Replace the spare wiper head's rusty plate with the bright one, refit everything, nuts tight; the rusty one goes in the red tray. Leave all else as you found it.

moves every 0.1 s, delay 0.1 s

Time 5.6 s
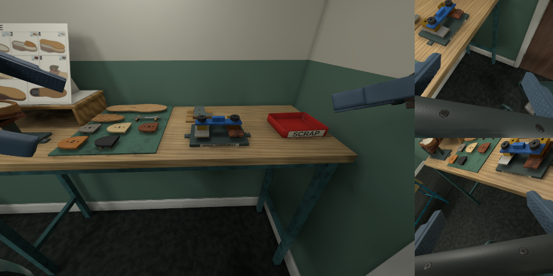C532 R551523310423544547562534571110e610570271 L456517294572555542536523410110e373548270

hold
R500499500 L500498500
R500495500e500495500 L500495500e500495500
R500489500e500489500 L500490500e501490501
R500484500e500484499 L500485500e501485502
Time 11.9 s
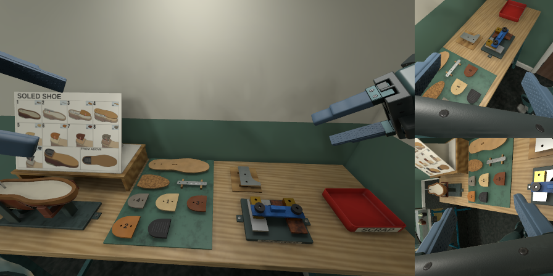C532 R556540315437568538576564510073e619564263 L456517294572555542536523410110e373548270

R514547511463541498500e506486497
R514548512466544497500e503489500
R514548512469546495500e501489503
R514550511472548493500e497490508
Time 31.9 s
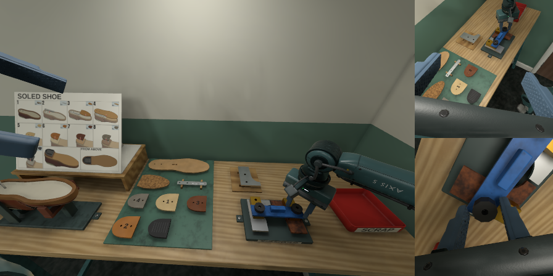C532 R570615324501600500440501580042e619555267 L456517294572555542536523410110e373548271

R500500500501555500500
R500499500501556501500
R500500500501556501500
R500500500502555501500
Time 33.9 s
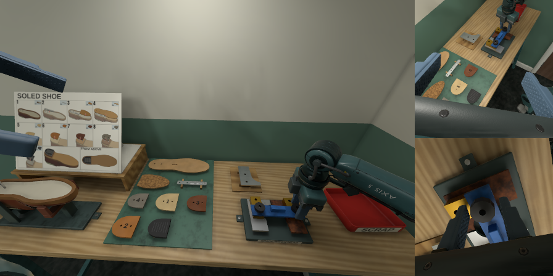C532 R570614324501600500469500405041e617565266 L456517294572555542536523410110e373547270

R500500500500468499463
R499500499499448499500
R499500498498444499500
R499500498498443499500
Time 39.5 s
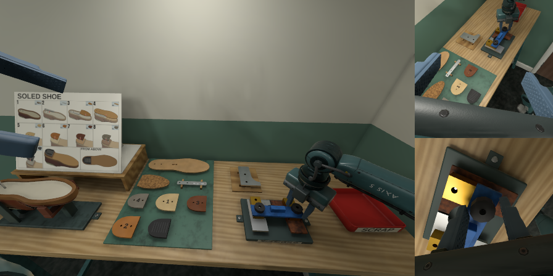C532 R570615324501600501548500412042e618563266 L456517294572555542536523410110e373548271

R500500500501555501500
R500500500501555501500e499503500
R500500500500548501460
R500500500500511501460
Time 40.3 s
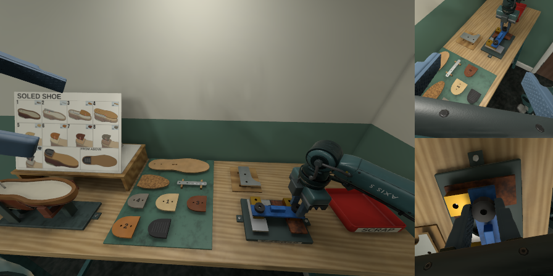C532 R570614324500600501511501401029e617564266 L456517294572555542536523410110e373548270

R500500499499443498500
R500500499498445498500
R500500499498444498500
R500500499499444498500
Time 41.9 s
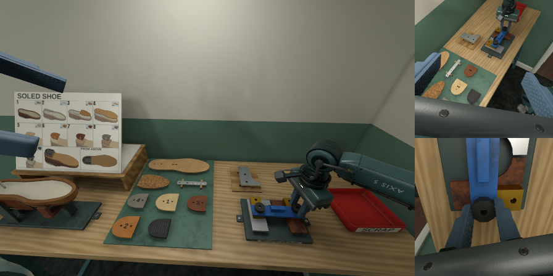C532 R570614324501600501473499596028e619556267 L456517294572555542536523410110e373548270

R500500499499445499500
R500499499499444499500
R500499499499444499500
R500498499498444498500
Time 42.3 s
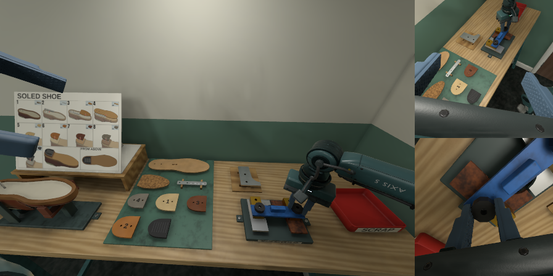C532 R570614324500600501411500546028e619555267 L456517294572555542536523410110e373548270

R500497499499444498500
R500497499499445499500
R500498499499448499500e500494501
R500499499499467499500
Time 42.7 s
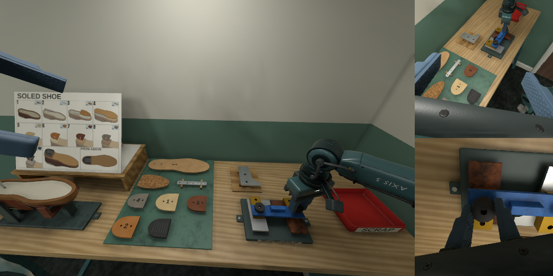C532 R570613324500600501406501467028e619553267 L456517294572555542536523410110e373548270

hold
hold
hold
R500494500
R501488499500501500500
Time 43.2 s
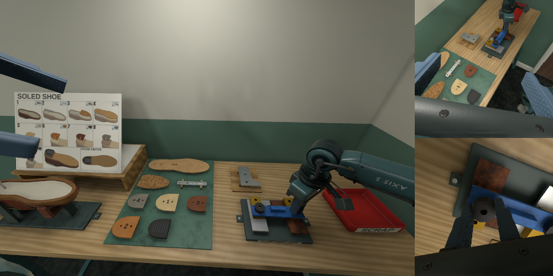C532 R570613324501600501414501449028e619552267 L456517294572555543536523410110e373548271

R505488499500509500500
R510493500500520500500
R516498500500536501500
R520504499501548501500
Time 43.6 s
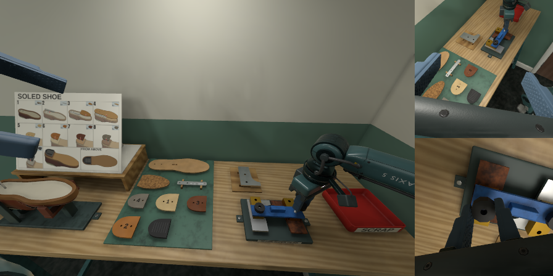C532 R572609324501600500408501462028e620551267 L456517294572555543536523410110e373548271

R521508499501554501500
R520510499501556501500
R520511499501557501500e506503490
R520512499501557501500e506502490
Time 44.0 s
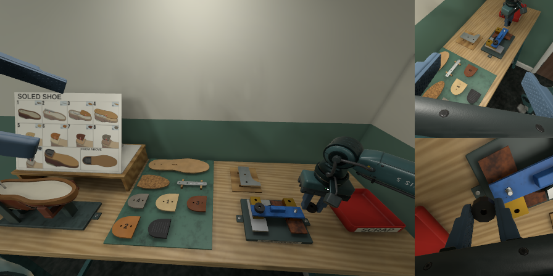C532 R580612323501600500407500537028e623553262 L456517294572555542536523410110e373548271

R519512499501557501500
R518514499500557501500
R518515499500557501500
R517515499501557501500
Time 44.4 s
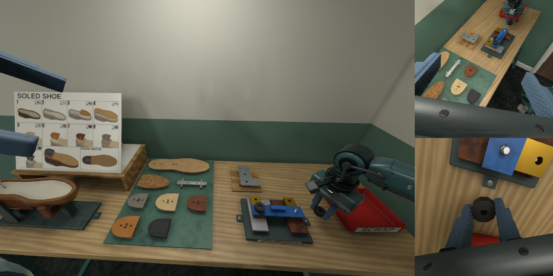C532 R589617323500600500465500594028e625554258 L456516294572555542536523410110e373547270

R515516499501557500500
R514517499501555500500
R511519499501544500500
R507518500501531501500
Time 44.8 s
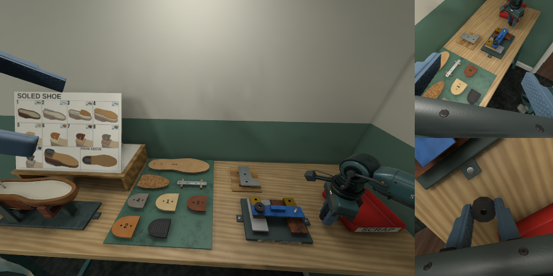C532 R595624322500600500546500589028e626558255 L456516294572555543536523410110e373547270

R503515500500516501500
R501512500500506500516e499500502
Re499499502
R500501500
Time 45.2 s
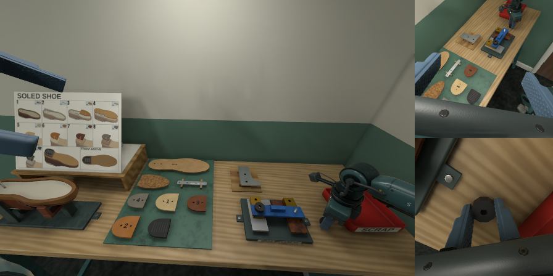C532 R597631322500600500570500571032e626560255 L456516294572555543536523410110e373548270

R500500500500499500500
hold
R500500500
hold
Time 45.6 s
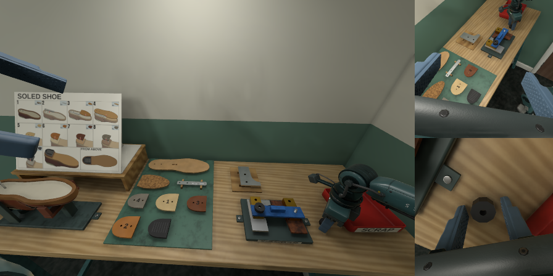C532 R597632322500600500570500572044e626560255 L456517294572555542536523410110e373548271

hold
hold
hold
R500501500
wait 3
R500493500
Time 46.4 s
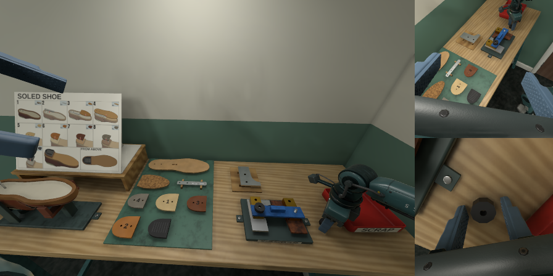C532 R597632322500600500570500572044e626560255 L456517294572555543536523410110e373548271

R499485500500502500500
R494477501500512500500
R487472501500525501500
R477471501500539501500
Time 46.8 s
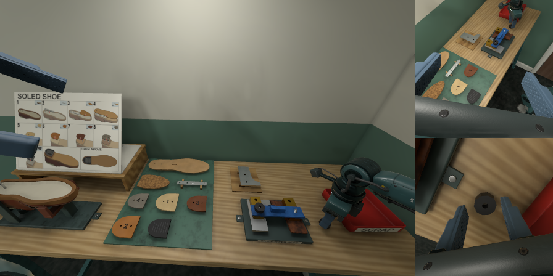C532 R595625322500600500578500563044e626558255 L456517294572555543536523410110e373548271

R469473501500549500500
R465476502500553500500
R463479503501554501500e490497518
R461482502501554501500e488497520
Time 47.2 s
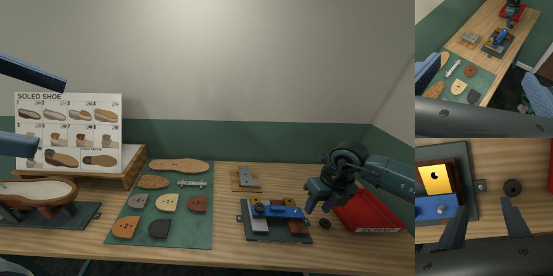C532 R583613323500600500600500497044e624557260 L456517294572555543536523410110e373548271

R460484501500555501500e485499522
R459486502500555501500
R459489502500554501500
R458491502501554501500
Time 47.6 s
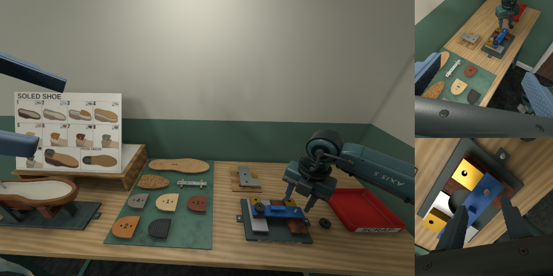C532 R565607324500600500568500426044e618556269 L456517294572555543536523410110e373548271

R458494502501555501500
R459499503500554501500
R462505502500549501500
R473511501500532500500
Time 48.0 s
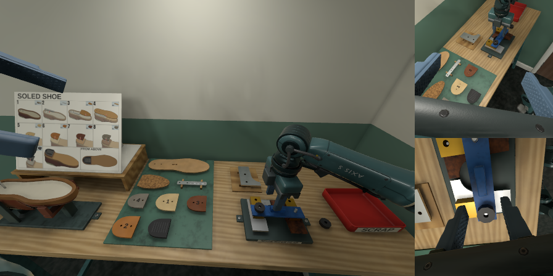C532 R548605325500600500496500400044e608559278 L456517294572555543536523410110e373548271

R485514501500515500500
R494511501500505501500
R497506500500502501500
hold
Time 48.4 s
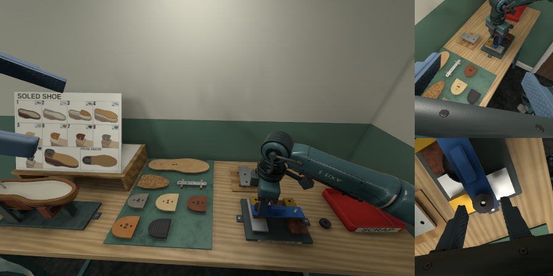C532 R542610325500600499473500404044e602562282 L456517294572555543536523410110e373548271

hold
hold
R501507501501499500497
R501513501501498500500
R500514500500498500500
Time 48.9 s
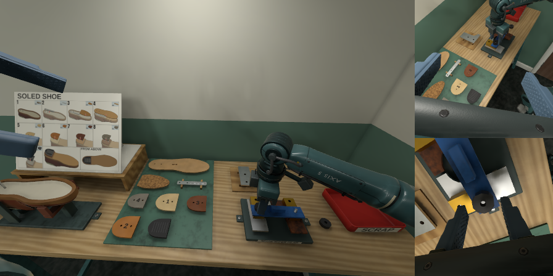C532 R542611325500600500474500404044e602563282 L456517294572555543536523410110e373548271

R500511500
R500507500
R500503500
R500501500
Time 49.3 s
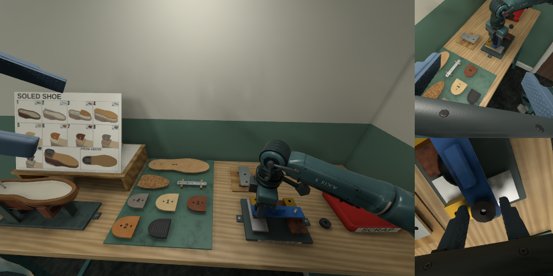C532 R542616325500600500475500403041e602565281 L456517294572555542536523410110e373548271

R500501500500500500460
R500500500500500500460
R500500500500500500460
hold
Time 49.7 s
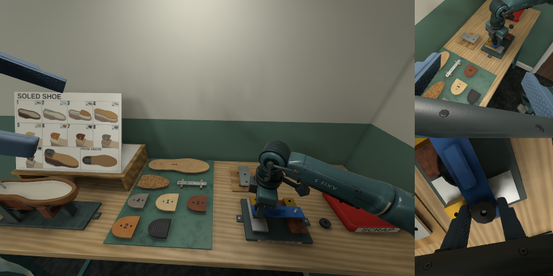C532 R542616325500600500475500403032e602565281 L456517294572555542536523410110e373548271

hold
hold
R500500500500477499500
R500499500500454499500
